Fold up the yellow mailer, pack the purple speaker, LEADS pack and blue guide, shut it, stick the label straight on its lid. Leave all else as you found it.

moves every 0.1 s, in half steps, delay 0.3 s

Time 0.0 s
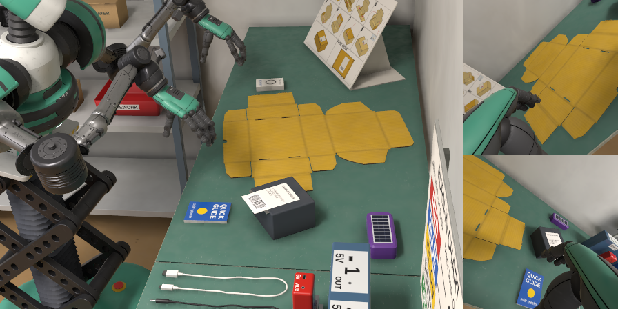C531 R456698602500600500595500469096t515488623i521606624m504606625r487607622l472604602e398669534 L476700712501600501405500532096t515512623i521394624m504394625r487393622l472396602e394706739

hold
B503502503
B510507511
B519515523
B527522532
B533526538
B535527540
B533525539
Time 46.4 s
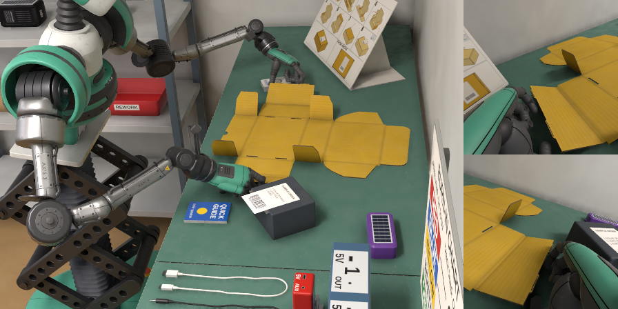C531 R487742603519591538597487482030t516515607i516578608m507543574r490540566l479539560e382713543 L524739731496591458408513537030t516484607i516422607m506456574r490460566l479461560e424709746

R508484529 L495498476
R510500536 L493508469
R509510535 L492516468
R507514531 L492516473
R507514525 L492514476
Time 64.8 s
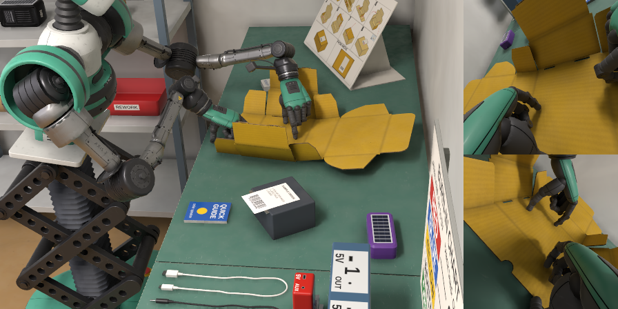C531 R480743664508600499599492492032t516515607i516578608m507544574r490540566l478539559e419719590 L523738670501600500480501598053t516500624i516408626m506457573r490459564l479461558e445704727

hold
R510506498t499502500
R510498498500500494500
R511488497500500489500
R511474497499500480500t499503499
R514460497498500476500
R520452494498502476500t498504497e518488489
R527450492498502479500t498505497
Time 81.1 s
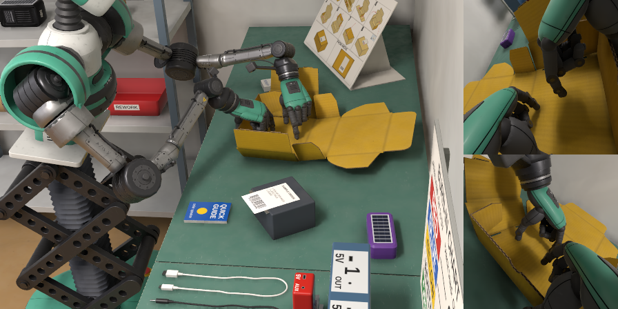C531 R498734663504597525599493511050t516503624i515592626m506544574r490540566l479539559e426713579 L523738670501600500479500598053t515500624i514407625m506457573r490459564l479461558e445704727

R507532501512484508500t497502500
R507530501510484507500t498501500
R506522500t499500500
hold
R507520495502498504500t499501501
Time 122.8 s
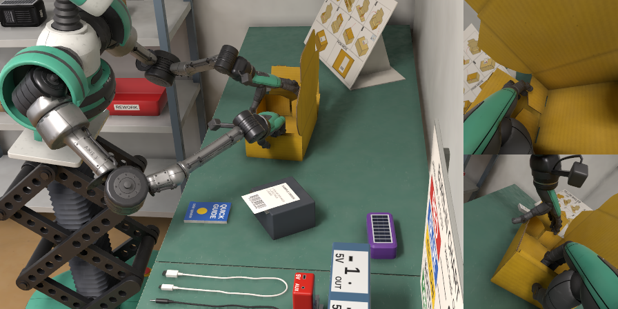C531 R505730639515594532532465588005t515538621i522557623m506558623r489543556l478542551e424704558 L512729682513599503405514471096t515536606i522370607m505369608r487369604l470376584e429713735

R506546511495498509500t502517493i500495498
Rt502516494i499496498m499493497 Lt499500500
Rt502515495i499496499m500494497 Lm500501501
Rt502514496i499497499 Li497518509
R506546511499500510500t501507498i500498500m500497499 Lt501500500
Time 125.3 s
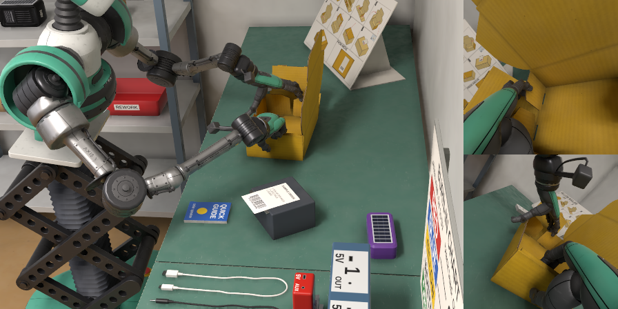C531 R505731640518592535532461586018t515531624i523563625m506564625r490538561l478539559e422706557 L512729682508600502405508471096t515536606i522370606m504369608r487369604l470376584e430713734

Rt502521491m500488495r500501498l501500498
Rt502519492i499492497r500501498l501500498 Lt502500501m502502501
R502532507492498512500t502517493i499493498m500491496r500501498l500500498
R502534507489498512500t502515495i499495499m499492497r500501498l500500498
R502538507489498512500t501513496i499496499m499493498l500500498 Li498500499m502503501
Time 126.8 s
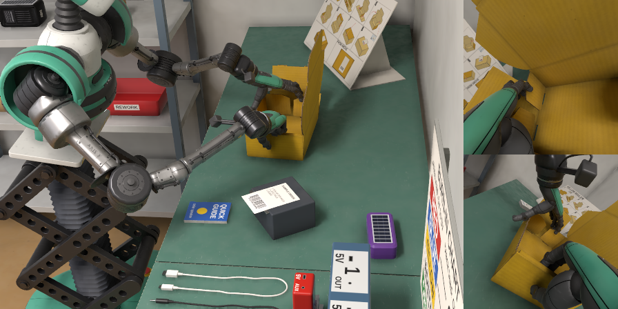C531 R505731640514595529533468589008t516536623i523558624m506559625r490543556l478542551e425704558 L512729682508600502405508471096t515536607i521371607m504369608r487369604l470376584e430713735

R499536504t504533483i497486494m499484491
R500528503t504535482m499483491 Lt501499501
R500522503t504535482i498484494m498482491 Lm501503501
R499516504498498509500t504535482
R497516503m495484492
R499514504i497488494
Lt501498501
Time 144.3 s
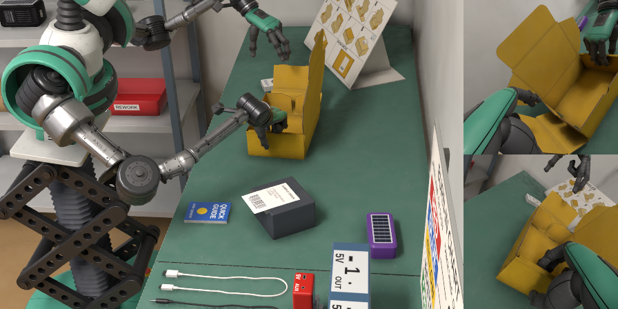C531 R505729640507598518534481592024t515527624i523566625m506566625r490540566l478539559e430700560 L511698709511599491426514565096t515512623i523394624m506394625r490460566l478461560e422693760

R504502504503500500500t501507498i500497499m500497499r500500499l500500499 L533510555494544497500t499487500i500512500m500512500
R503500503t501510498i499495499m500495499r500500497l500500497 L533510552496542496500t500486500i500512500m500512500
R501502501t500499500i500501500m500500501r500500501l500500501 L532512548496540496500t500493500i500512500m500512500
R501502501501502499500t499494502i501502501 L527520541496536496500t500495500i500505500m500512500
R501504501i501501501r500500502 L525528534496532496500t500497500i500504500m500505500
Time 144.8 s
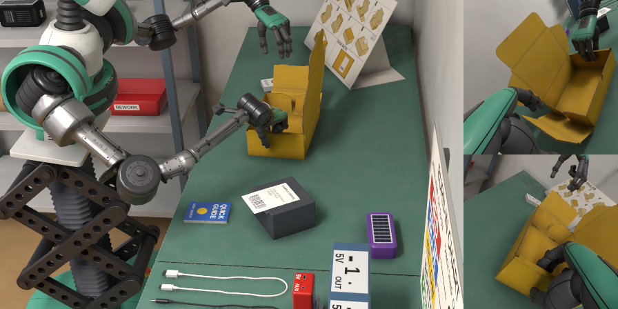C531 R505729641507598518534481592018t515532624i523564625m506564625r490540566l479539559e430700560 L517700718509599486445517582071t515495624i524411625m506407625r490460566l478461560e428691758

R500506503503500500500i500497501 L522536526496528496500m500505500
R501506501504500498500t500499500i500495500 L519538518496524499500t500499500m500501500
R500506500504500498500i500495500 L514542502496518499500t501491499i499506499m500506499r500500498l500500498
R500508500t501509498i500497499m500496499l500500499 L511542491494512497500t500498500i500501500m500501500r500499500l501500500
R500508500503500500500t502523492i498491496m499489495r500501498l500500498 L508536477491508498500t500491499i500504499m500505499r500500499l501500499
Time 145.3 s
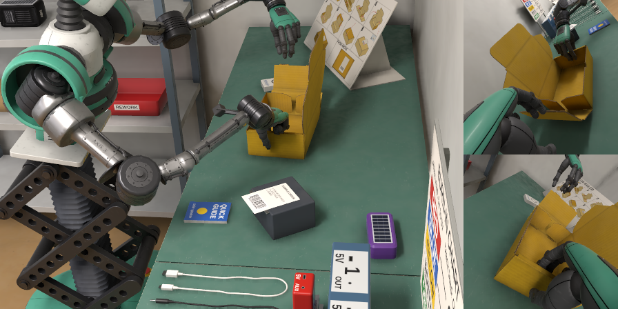C531 R506730641508598520534479591019t515530625i524563625m506564625r490540566l479539560e430701560 L524706727506598479474522594048t515485624i524422625m506420625r490460566l478461560e439688751

Rt504535484i497486493m499483492r500500497l501500497 L507526466489506498500t500503501i500497501m500499501r500500501l500500501
R499508499t504535482i497486493m499485492r500500497 L505516453486506498500
Rm500488494r500500497l501501497 L505512447484504496500l500500501
Rt504532484i498486494r500500497 L505510445484504496500i500499500
Rt504531484r500500497l501500498 L503510446484502496500
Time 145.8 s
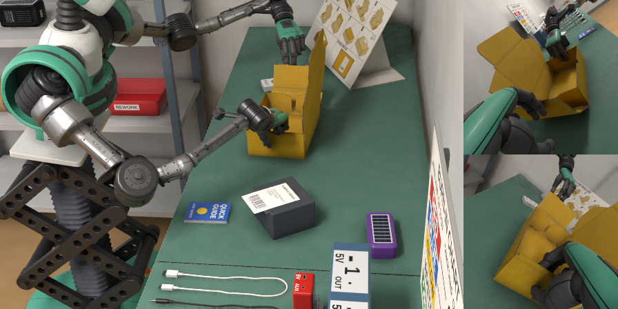C531 R506731642509597523534476591005t515536623i523556624m506557623r490541564l479539558e428702560 L526715723505596472485529595037t515478624i524426625m506426625r490460565l479461559e444689746

Rt504529486i499487495m499489495r500500497l500500498 L502508453486504498500
Rt504527488i499488495m498490496l500500498 L503508462487504499500
Rt503524489i499489495m498491496r500501497l500500498 L503504467490504499500
Rt503522490i498490496m499492496l500501498 L501508466490504499500i501499500
Rt502521492i498491497m500493497r500501497 L496514461490504499500
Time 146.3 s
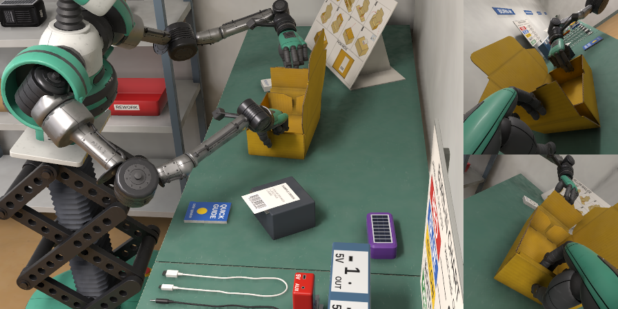C531 R506731642509597522534476591004t515538623i523556624m507557623r490542560l479540554e429702560 L527717709505591458489542590044t515483625i523424626m506424626r490460566l479461560e445695740

Rt502520492i498492497 L491524454492502500500
Rt502519492l500501499 L488522459497504500500
Rt502519492m499494497 L489518465500508500500i500498500
Rt502518493l500501499 L490514469504510501500i500497500
Rt502519493m499493497 L492514471507512501500t500497500i500502500m500503500
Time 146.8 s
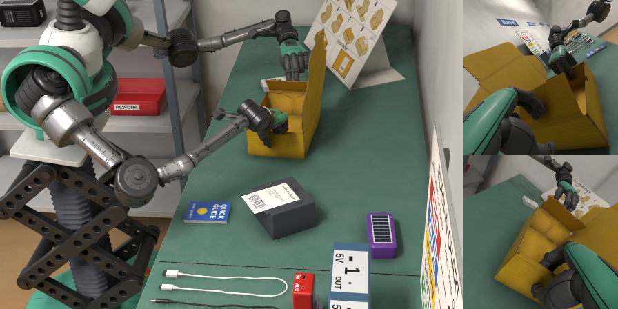C531 R506731642509597523534476591005t515537623i523556624m506558623r490543557l479541552e429702560 L526721699505587451492549587043t515483625i524425625m506424626r490460566l479461560e444699737

Rt502520492 L494514480517516499500t500494499m500502500
L495514490527520497500t500489498i499506499m500505499r500499498l500500498
L494512497534522499500t500493499i500503500m500503500r500500497
L494510497535522497500t500496499m500503499l501500497
L494510497535520497500r500500497
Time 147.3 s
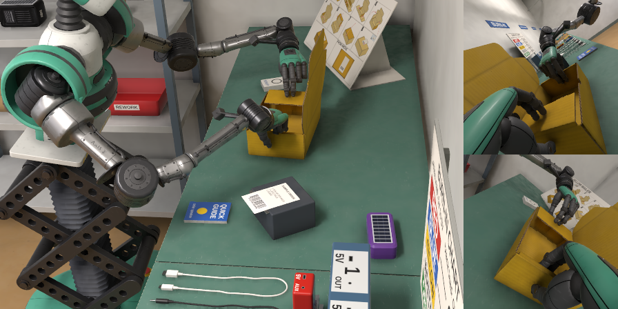C531 R506731642509597523534476591005t515537623i523556624m506558623r490543557l478542551e429702560 L523723692500590457502543590039t515479624i524425625m506425625r490460566l479461560e446698734

L494510497532518497500r500500497l501499498
L497510497532514497500r500499498l500499498
L499510499532508497500l500500499
L500510497532504494500r500499501
L499512499532500494500r500500501l500500501
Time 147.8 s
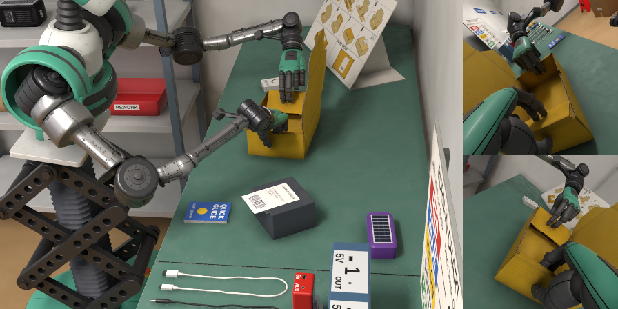C531 R506731642509597523534476591005t515537623i523556624m506558623r490543557l478542551e429702560 L522726693498599485519515597032t515475623i524428625m506427624r490460561l479460556e451694733

L501512499530500495500
L501514499527500495500r500500501
L501516499521500495500
L501520499517500496500e499498504
L500524500513500498500
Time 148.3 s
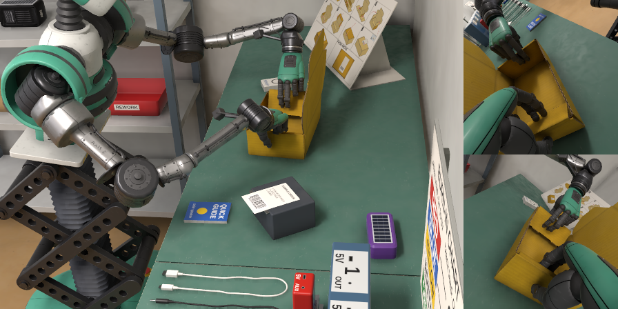C531 R506731642509597523534476591005t515537623i523556624m506558623r490543557l478542551e429702560 L522728693503599510522490597032t515474623i524428625m506427624r490459562l478460556e451693733

L500524500510500498500
L500520503507500498500
hold
L502508504501498501500
hold
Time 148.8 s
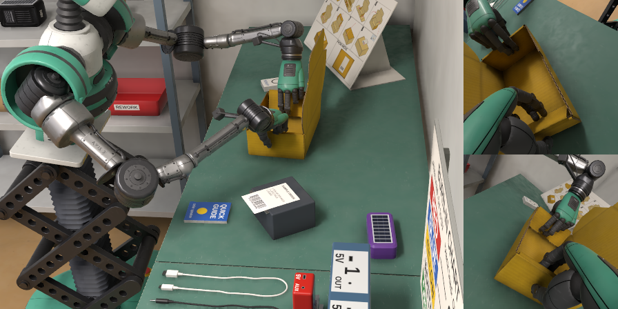C531 R506731642509597523534476591005t515537623i523556624m506558623r490543557l478542551e429702560 L522733693506597524522476595032t515474623i524428625m506426624r490459562l478460556e451693733

L502508504l501500501
hold
L502508507
L502510507503500500500
hold
L502510507504500501500
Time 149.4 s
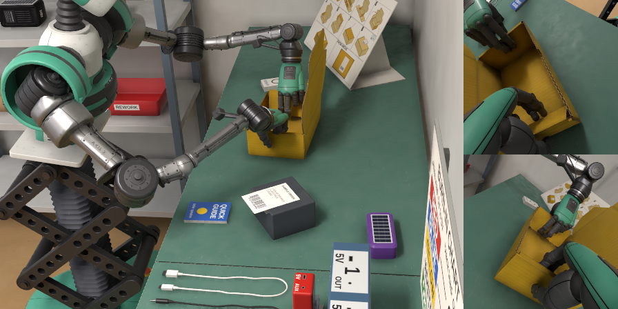C531 R506731642509597523534476591005t515537623i523557624m506558623r490543557l478542551e429702560 L522734693506597525521474594032t515474623i524428625m506426624r490459562l479460557e451693732

L503510508504498501500t501497500i499502499m500504500
L503510508504498501500
Li500502500
hold
Lt500499500i500502500
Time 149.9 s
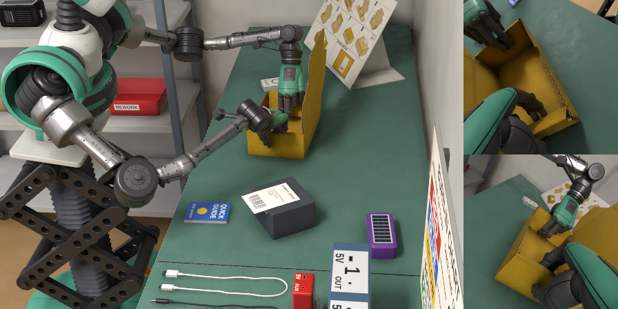C531 R506731642509597523534475591005t515538623i523557624m506558623r490543557l478542551e429702560 L522734693507596528521471593030t515473623i523429625m506428624r490458561l479460557e451693732

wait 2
L502508507503498500500i500501500
L502510507508498500500
L500510506510498501500
L500508506510500501500
L502508504508500500500t500499500
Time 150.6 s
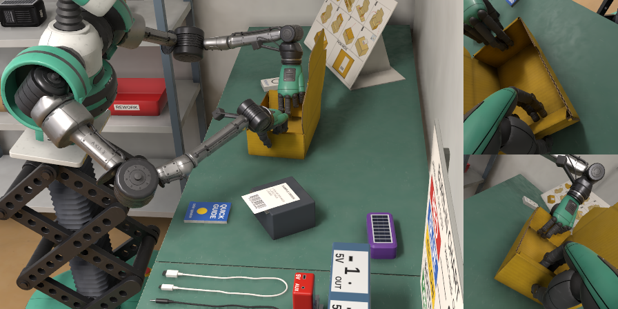C531 R506731642509597523534475591005t515538623i523557624m506558623r490543557l478542551e429702560 L522735693508595529521470593029t515473623i523429625m506428624r490458562l479460557e451693732

L500508503510500498500
L499508501511498500500
L499508501511498500500t500498500
Lt500496499i500501500l500500499
L499508501t501494499
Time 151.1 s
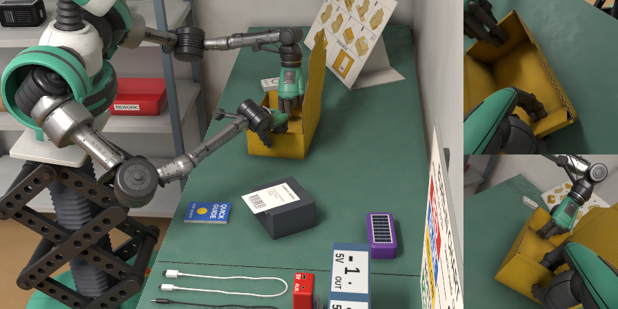C531 R506731642509597523534476591005t515538623i523557624m506558623r490543557l478542551e429702560 L522735693509593537520462590027t515472623i524430625m506430624r490459562l479460557e452693732

Lt501493499i500502500m500502501r500500499
L500508500
L500508500t501492498i499503499m500503500l500500499
hold
Lt501491498i499503499m500504500r500500499
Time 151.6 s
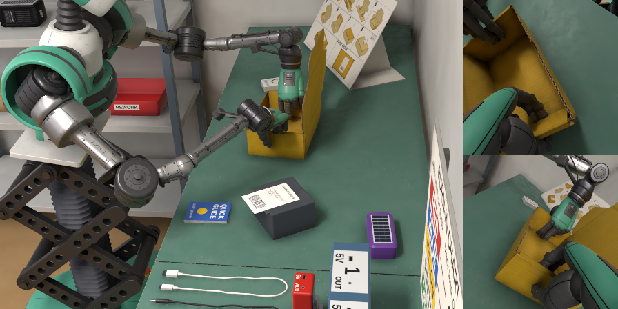C531 R506731642509597523534476591005t515537623i523557624m506558623r490543557l478542551e429702560 L522735694510591540519459589027t515472623i524431625m506430624r490459562l479460556e452693731

hold
Lt500490498i500504499m500505499l500500499
hold
Lt501488497i500505499m500505499r500499499
L499508499506500500500
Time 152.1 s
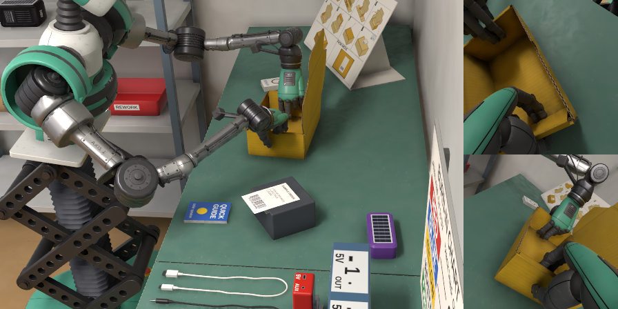C531 R506731642509597523534476591005t515537623i523557624m506558623r490543557l478542551e429702560 L522735694510591540519459589023t516470622i523432624m506431624r490459561l478460556e452693731

L499508499510500498500t501487496i499505499m500506498l501499499
L498510496513500498500
L497510494514500499500t501486496i499506498m500508498r500500499
L497510492514500499500
L497510492514500499500t501485496i500507498m500508498l500500499
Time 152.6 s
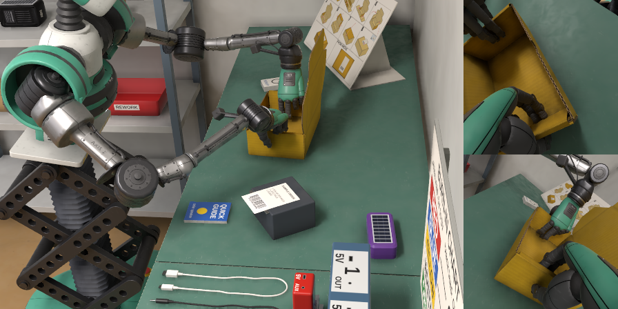C531 R506731642509597523534476591005t515537623i523557624m506558623r490543557l478542551e429702560 L523736694511590542519456588020t516468622i523433624m506432623r490458560l479460554e452693731

L497510489515502498500t501484496m500508498r499500499
L497510489515502498500t502483495i500507498m500509497
L495510487514500499500t502482494i499508498
L495510487511500500500t502481493r500499499l500500499
L497510486511500500500t502480494i499509498
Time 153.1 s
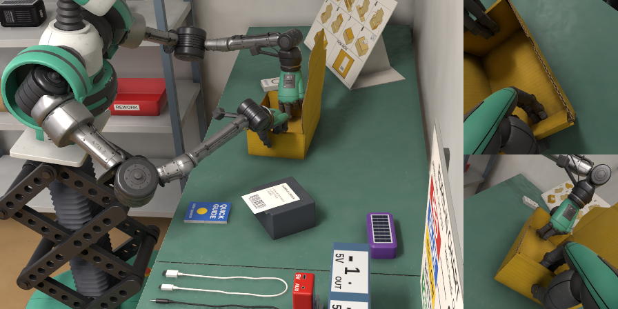C531 R506731642509597522534476591005t515537623i523556624m506558623r490543557l478542551e429702560 L523736695512586549518450584019t515467621i523434624m506433623r490458559l479459553e453692730

L497512486511502500500t502480494m500510498r500499499
hold
Lt502479493i499510497m500510497r500500499l500499499
Lt502478492m500511496
Lt502477492r500500499
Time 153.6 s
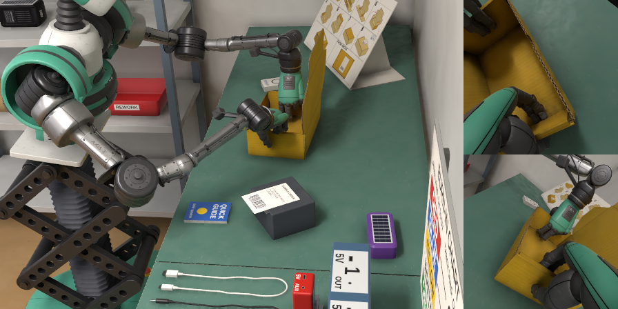C531 R506731642509597522534476591005t515537623i523556624m506558623r490543557l478542551e429702560 L523736695512585551518448583016t516466620i523435624m506434623r490457558l478459552e453692730

Lt502476491i498510497
L495508485508500500500t502483495i499507498m499508498r500499499
L495502487504500501500t501490498i499503499m499504499l500500499
L498496490497500503500t500497501i500499500m500501500
L498492493494502503500t500500501i500498500m501500500r500500499
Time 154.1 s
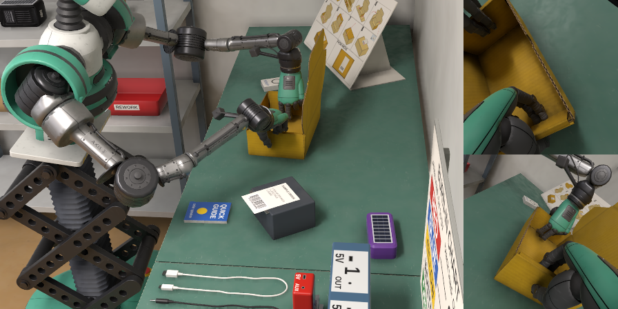C531 R506731642509597522534476591005t515537623i523556624m506558623r490543557l478542551e429702560 L523736695512586550518448584014t516464620i523436624m506434623r490457557l478458551e453692730

Rt502519492i499491496m500492496 L500486494490502502500t500496500i500499500m500501500
L500482497482500505500t500494499i500501500
L501480501473500505500t500491498i500503500m500504499
L502480504470500505500t501491497i500503499
L503480508468500506500t501486496i500506499m500506499
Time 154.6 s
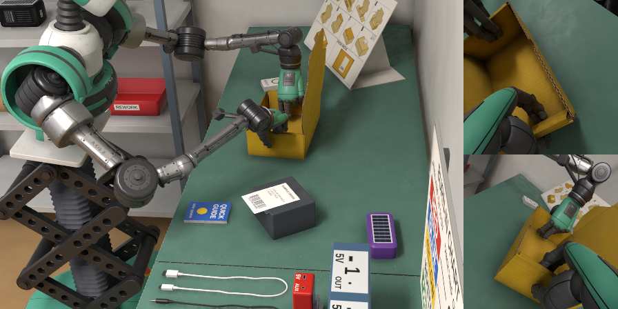C531 R506731641509597523534476591005t515537623i523556624m506558623r490543556l478542551e428702560 L522734694511590543520456588019t516467622i523434624m506433624r490457556l478458550e452692731

L503480508465498509500t501486497i500504500m500504500
Rt502520492i498489496m499490495 L505482510462496509500t502476492i499506499m500505499l501500501
L505486510461496507500t502476492i499503499m500502499r500502499
L505490513458496507500t502478493i500500499m500499500r500501499
Rt502518493m500488495 L505492515456496509500t502481495i501497501m500496502r500501499
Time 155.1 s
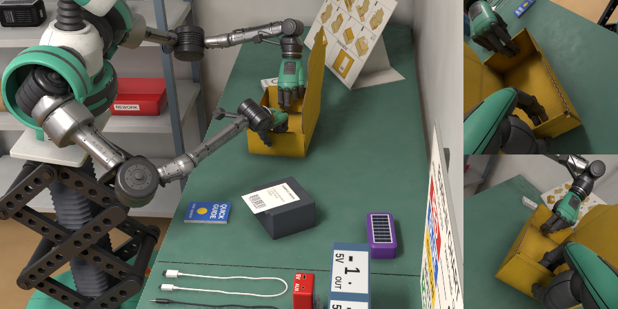C531 R506731643509597523534475591005t515539623i524558624m506559623r490543557l478542551e429702561 L522731693504599516523484596021t515475625i523439624m506438624r490455558l478458551e451692733

L506494517456494509500t501480495r500501499
Rt502516493 L506496517456494509500t501478494m500499500r500502499
Rt502514494 L505498515459494509500r500502499l500500499
L505500513462494509500t502475493i499505499m500505499
Rt502515494i498490496m500491495 L503504506465496509500t502480494i499509498m499507499r500501499
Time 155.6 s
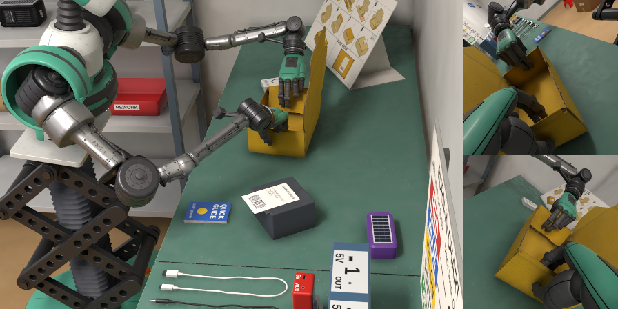C531 R506730643509597523534475591005t515540623i524559625m506560624r490543557l478542551e429702561 L522730694497599485524515596028t516478625i524435625m506433625r489452562l478458551e451693732

Ri498491496 L503506503466498507500t502479493m499508498
Rt502515494 L501508501472500507500
L500512497t500485495i499503499m500503499
Rt502517493i498490496 L500518494494500503500t500490497i500501500m500501500
L498524493t499494498i500499500m501500500
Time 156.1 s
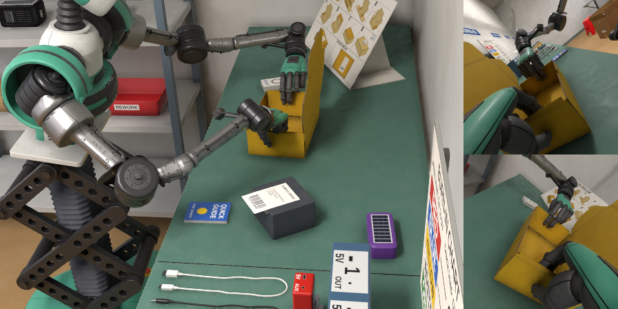C531 R506731642510597523534475591005t515538623i523557624m507559623r490543556l478542551e429702560 L523730696492590458520543588012t517465623i523439624m506438625r489454560l478458550e454691729

L500530492t499496499i500499500m500499500
Rt503518493i498489496m499490495 L498536490t498499500m500501499r500502499l500500501
L498538490504498504500t498497500i500501500m500503499r501503500l501501502
L498538490509498505500m500503499l501501503
L497536492514500505500r501504501l501501503
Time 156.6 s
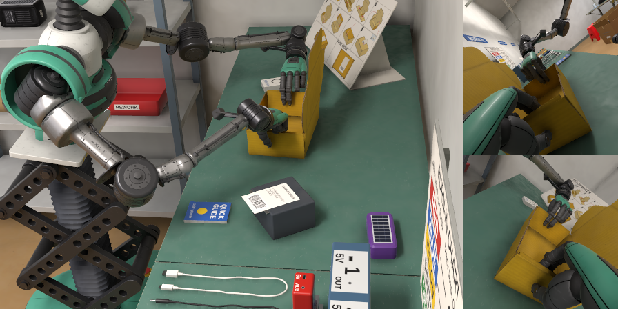C531 R506731642510597523534475591005t515538623i523557624m507559623r490543557l478542551e429702561 L523731696492589455521546586014t517466623i523437625m506436625r489453560l478458551e455690728

Rt503517493 L498536490516500506500
L498534490513500507500l500500502
Lt500495499m500502499l500500501
L497536492507500510500t500493498i500502499m500503499r500501499
Lt500492498i500503499m500504499r500500498l500500498
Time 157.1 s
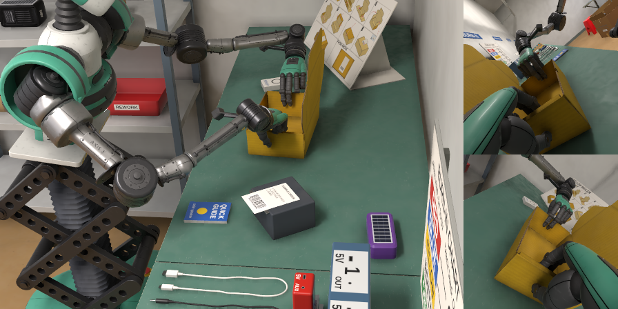C531 R505731642510597523534475591005t515538623i523557625m506559623r490543557l478542551e429702561 L523731695496592460522540589013t516467623i523439625m506438625r490457562l479460554e453692729

hold
Lt500490497i499503499m499504498r500500498l500499498
L497530492510500509500t500488497i499503499m499505498r500501499
L498526493513500509500t500487496i499504499r500502500l500500501
L497520494514500508500t500486496m500505498r501503500
L497516494514500505500t500485495i499505499m500507498
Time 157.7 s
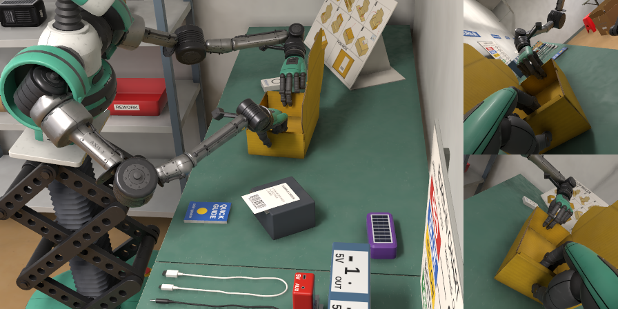C531 R505731642510597523534475591005t515538623i523557625m506559623r490543557l478542551e429702561 L523731695496592461522539589012t516466624i524440624m506439625r489455560l478460553e453693729

L497516494512500505500t501483494i499506498m500507497l501500501
L498516496t501482494i499507498m500508497r500501500
L498516496t501480493m500508496
L498516496506502505500t501479492m499509496
Lt501478492i499508498m499510496l500500499
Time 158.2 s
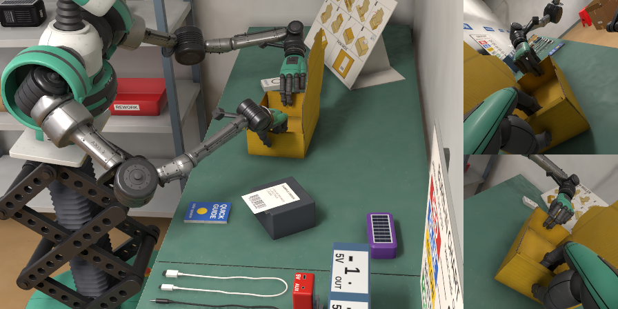C531 R506731642510597523534475591005t515538623i523557625m506559623r490543557l478542551e429702560 L523731695497595468522532592011t516466624i523441624m506440625r490458560l478460554e452694731

L498516496506500505500t502477491i499509497r500500499
L498518496t502476490m499511495
L498522496t502476491r500500498l500499499
L497526497t501480493i499507498m500508497r500500498l500499498
L497528497t501483494i499505498m500507497
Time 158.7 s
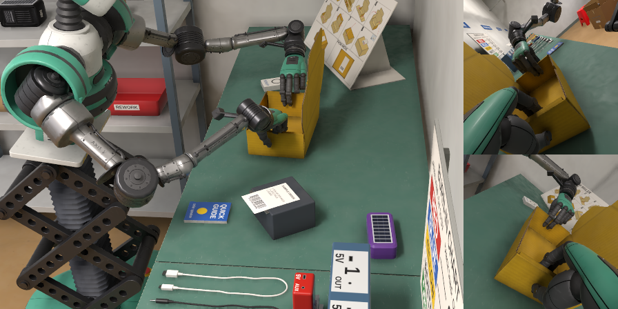C531 R506731642510597523534475591005t515538623i523557625m506559623r490543557l478542551e429702560 L523731695496595470522530593010t516466624i523442625m506440625r490458559l479459554e452693731

L497532497t500486496i499504499m500505498r500500498
Rt503516494 L497534497t500488496i500503499m500504498
L497536497t500489497i500502500
L497538497t500490497m500503499
Li500501499l500500499
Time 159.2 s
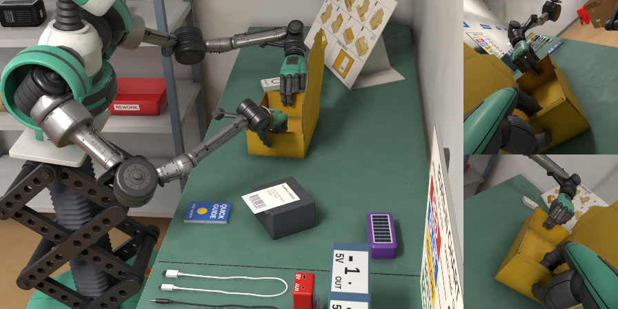C531 R505731642510597523534475591005t515538623i523557625m506559623r490543557l478542551e429702561 L523731695497595470522530593010t516467624i523442625m506441625r490457557l478459552e452693731

L497538497
hold
Lt499488497i499503500
Lt500486496i499504499m499505498
L497534497t501477492i498508497m499509496r500501500l501500501
L497524497506500508500t503465484i498514494m499515493
L499514499509500508500t503462481i497516493m499517492
L497506500r500501499
L497500500506500505500m499516491
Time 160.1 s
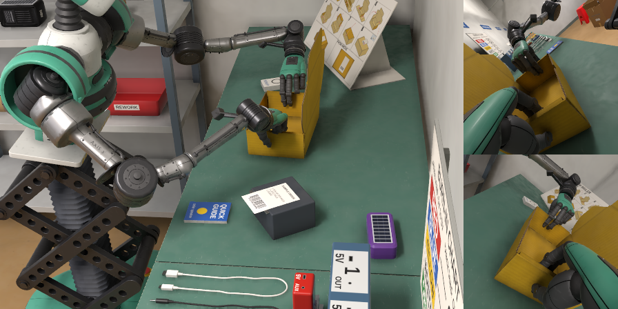C531 R505731642510597523534475591005t515538623i523557625m506559623r490543557l478542551e429702561 L523731695498595470522530593010t517467624i523442624m506441624r490456557l478459551e452693731

L499498499t504462480i499512495m500513493
Rt504516494i499490496r500500499 L499498499504498504500l500500499
hold
hold
L500506500499500504500
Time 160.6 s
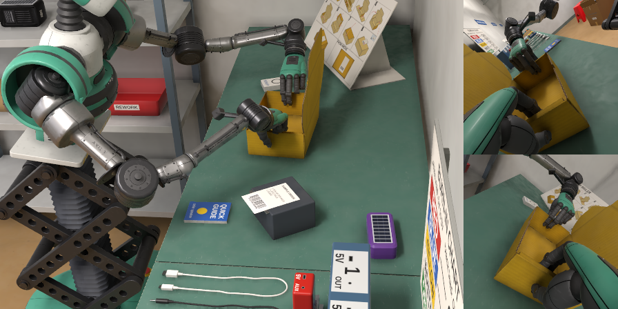C531 R506731642509597523534475591005t515538623i523557624m506558623r490543556l478542551e429702560 L523731695496597475522526594004t516465624i522446624m507445624r490457557l478459551e452693731

L500510500496500504500t502477491i498507497m498508496
L500514500t500498500i500501500m500501500r500500501
L500518500496498504500t500501500i500499500m500499500r500500501
L500524500495498506500t500501500i500498500m500498500r500500501
Rt503516494i499491496 L500528500t500500499r500500499
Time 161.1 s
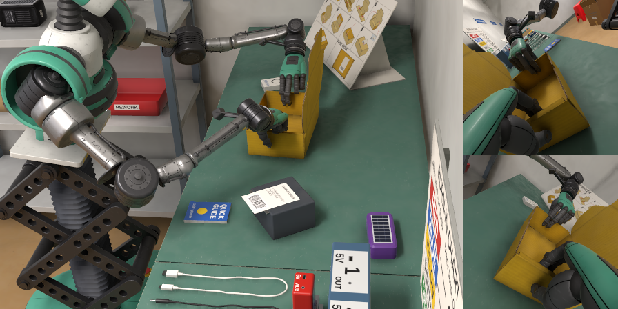C531 R506731642509597523534476591005t516538623i523557624m506558623r490543556l478542551e429702560 L523731695496597474522526594005t517465624i523446624m508445624r490457557l478459551e452693731

L501530499r500500499
L501532499
L501536499i500502500r500501500
L500536500t499497500
L500536500
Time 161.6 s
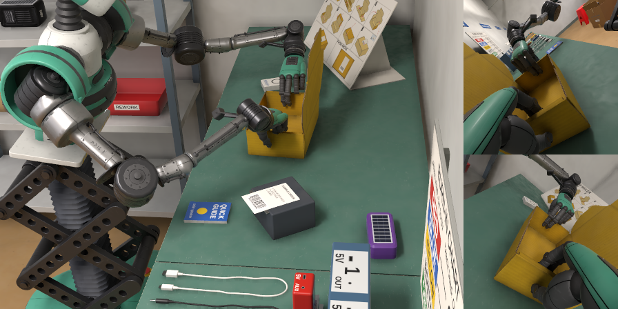C531 R506731642509597523534476591005t515538623i524557624m506558623r490543556l478542551e429702561 L523731695497595471522529593010t517468624i523444624m508443624r490456557l478459550e452693731

Lt499497499
Lt499496499i501497501m498500501r501504509l501502509
Lt499492498i500499501m498502500r501504507l501502507
Lr500502503l501501503
Lr500499499l500499498
